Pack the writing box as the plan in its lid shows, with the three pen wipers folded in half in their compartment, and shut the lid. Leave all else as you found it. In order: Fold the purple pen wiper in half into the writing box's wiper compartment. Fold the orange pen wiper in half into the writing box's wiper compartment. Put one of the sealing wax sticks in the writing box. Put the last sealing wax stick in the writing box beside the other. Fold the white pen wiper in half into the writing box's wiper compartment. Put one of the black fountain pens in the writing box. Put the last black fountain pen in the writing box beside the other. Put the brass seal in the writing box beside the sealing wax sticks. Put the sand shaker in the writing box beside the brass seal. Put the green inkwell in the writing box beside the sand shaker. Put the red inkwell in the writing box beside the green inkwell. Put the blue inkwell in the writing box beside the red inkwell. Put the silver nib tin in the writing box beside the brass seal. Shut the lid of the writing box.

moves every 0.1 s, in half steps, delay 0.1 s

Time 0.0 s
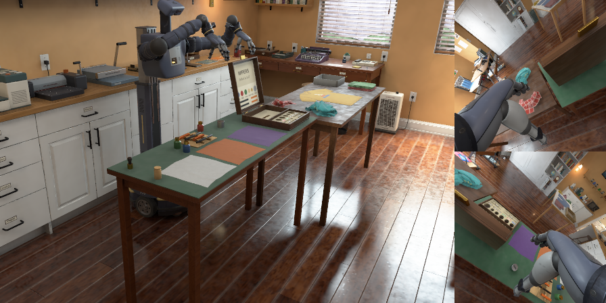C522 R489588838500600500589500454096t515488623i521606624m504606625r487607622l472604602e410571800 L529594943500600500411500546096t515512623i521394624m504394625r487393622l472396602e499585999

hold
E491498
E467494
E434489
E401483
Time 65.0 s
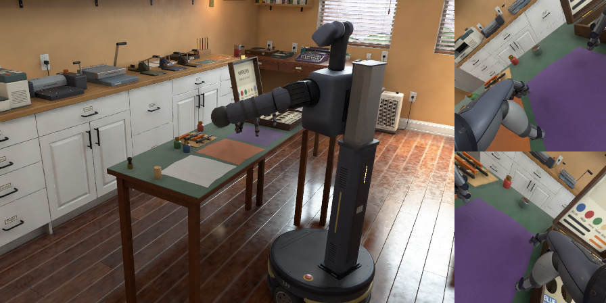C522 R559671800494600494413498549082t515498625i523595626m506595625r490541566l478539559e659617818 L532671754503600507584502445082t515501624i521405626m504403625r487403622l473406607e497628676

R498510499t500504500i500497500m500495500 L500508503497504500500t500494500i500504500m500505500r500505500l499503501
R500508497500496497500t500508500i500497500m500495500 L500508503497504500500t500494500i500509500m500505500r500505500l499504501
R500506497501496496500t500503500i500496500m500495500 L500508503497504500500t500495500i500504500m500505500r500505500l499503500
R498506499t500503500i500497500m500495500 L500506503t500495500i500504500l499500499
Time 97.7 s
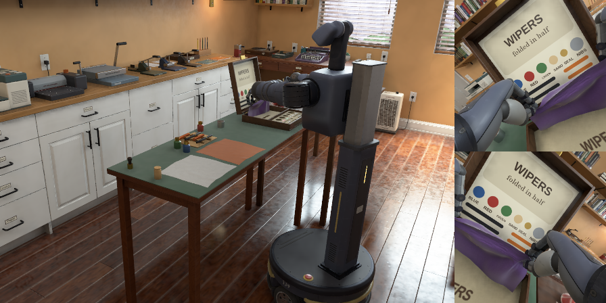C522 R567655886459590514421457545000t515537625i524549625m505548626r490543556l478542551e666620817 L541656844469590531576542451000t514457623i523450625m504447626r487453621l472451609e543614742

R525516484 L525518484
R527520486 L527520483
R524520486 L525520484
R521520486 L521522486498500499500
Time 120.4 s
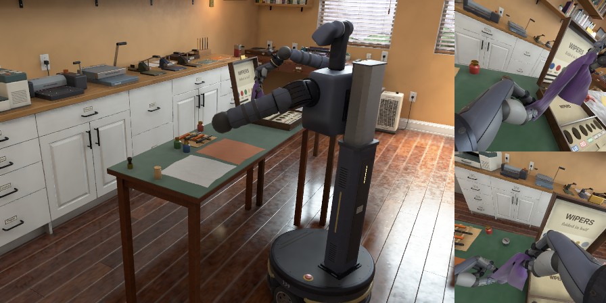C522 R545619809475593473427501569000t515537625i524549625m505548626r490543556l478542551e653594819 L538654789546547575585499448000t514463625i524452625m506450626r490460564l479461558e498632669

Lr500500497
Li497516493r500500497l501499498
Lr500500497l500499498
Ll500500498
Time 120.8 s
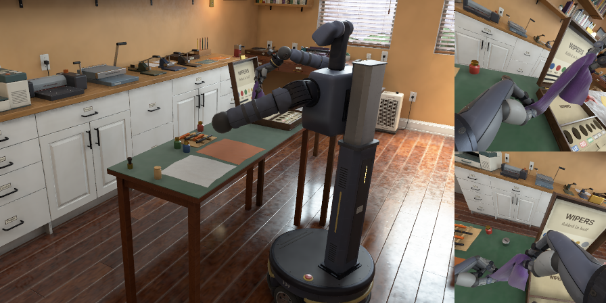C522 R545619809475593473427501569000t515537625i524549625m505548626r490543556l478542551e653594819 L538654789546547575585499448000t513462625i523452625m507451626r490460561l479460555e498632669

Lr500499497l500500498
Li495513494l500499498
Ll500499498
Lr500499499
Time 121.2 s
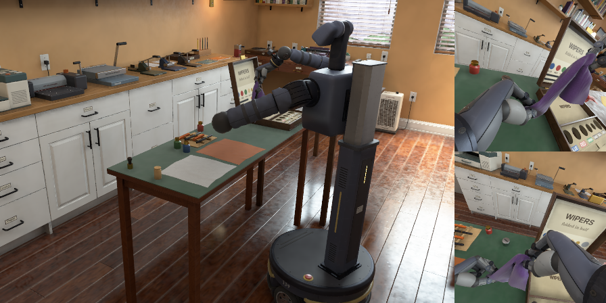C522 R545620809475593473427500569000t515537625i524549625m505548626r490543556l478542551e653594819 L538654789546547575585499448000t513462625i525454624m507451626r490459557l478459552e498632669

Ll500499499
Li494510495r499499499
Lr499499499
Lr500499499
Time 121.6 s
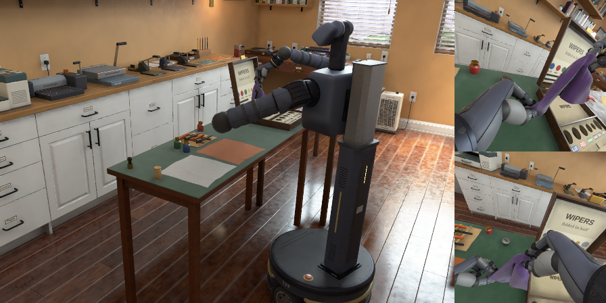C522 R545620809475593473427500569000t515537625i524549625m505548626r490543556l478542551e653594819 L538654789546547575585499448000t513462625i525455624m507451626r490458556l478458551e498632670

Lr500499499
L498498496497500503500
R503500500501498498500 L496494489493500505500
R504502498503496497500 L491492482488500508500
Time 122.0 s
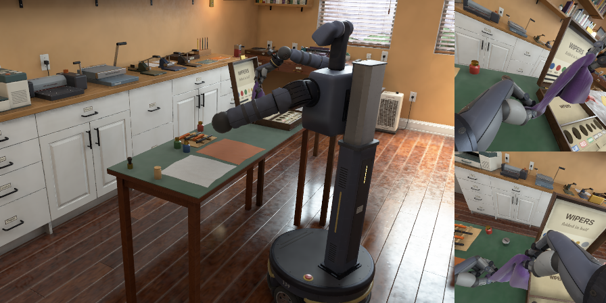C522 R545620809475593473427501568000t515537625i524549625m505548626r490543556l478542551e653594819 L537654788546549575585500448000t513462625i525455624m507451626r490457556l478458551e498631669

R505504497505496497500 L489488478484500510500
R505506497507494495500 L489484476480500512500
R507508498508494493500 L487482474477500512500
R507510498508492493500 L487480474476500514500e485450503
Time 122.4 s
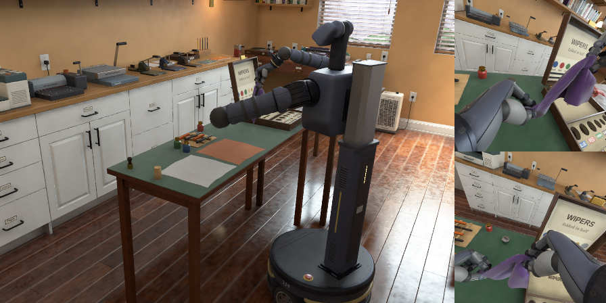C522 R546621809479595476424500565000t515537625i524549625m505548626r490543556l478542551e653594819 L535651783541561568585500448000t513462625i525455624m507451626r490457556l478458551e495623669

R505512497507492495500 L487480474476500517500e487450507
R507514498507492495500e503494500 L489480476476502517500
R507514498508492496500 L489478478475502516500
R507516498508492496500 L490474477475502518500
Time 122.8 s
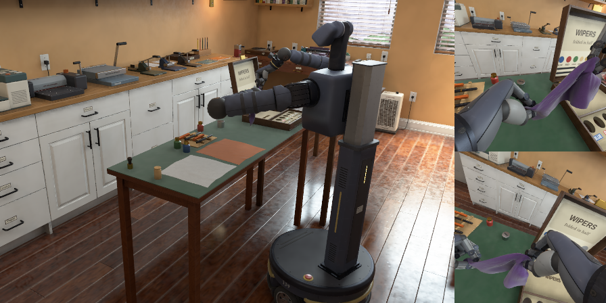C522 R548624809484597480421500561000t515537625i524549625m505548626r490543556l478542551e653593819 L532648777534576556585501448000t513462625i525455624m507451626r490457556l478458551e493613670

R507520498508492496500 L493472477475504518500
R508524499510492498500 L492472478477504520500
R508524499511492499500 L492474481475504521500
R508524499511492499500 L494476482475504521500
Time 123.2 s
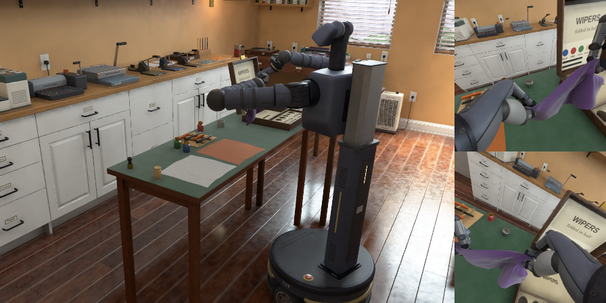C522 R549628808487598486417498556000t515537625i524549625m505548626r490543556l478542551e654595819 L530643772523588541584503445000t513462625i525455624m507451626r490457556l478458551e492605674

R508524499510490500500 L494478485477504522500
R508524499510490500500 L496480489477502522500
R508524499511490499500 L496484492478502521500e505464535
R510522500508490499500 L497488495481502518500
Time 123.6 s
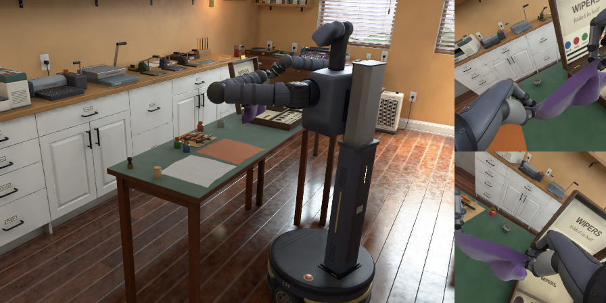C522 R551633808488599493414493550000t515537625i524549625m505548626r490543556l478542551e656597820 L528638768509597524582507443000t513462625i525455624m507451626r490457556l478458551e493599681

R508518499507490501500 L497490495485502516500
R506510502506494499500 L498494496488502511500
R503506503
L498500499499500502500
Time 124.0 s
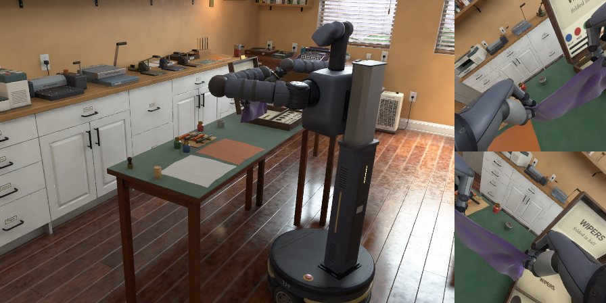C522 R552637808489599497411492544000t515537625i524549625m505548626r490543556l478542551e657598820 L527637767500599514580509441000t513462625i525455624m507451626r490457556l478458551e494595685

R502500501500500500500
R502498504
L500500497
hold
